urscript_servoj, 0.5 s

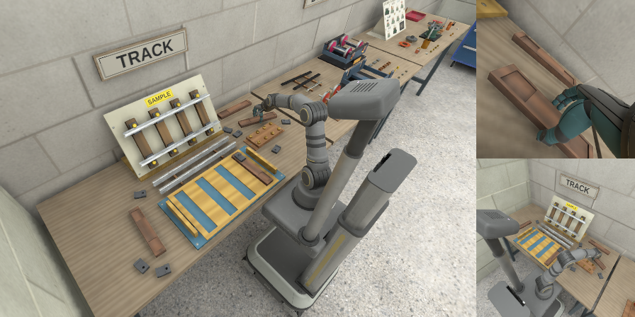R joints 25 24 4 97 2 22 -6, 555 -177 19, 0 0 -100, 95 -31 0, 52, tips 13 7 105, 18 71 106, 3 71 105. Torso joints 419. Base. Camera -190 747 969, 46 -49 -74, -69 -72 4
servoj([0.4356, 0.4161, 0.0662, 1.6900, 0.0374, 0.3919, -0.1012])
rq_move(91)
set_thumb([0.013, 0.007, 0.105])
set_index([0.018, 0.071, 0.106])
set_middle([0.003, 0.071, 0.105])
set_torso([0.419])
set_base([0.000, 0.000, 0.0000])

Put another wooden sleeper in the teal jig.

rq_move(140)
set_thumb([0.013, 0.014, 0.105])
set_index([0.017, 0.063, 0.106])
set_middle([0.003, 0.061, 0.105])
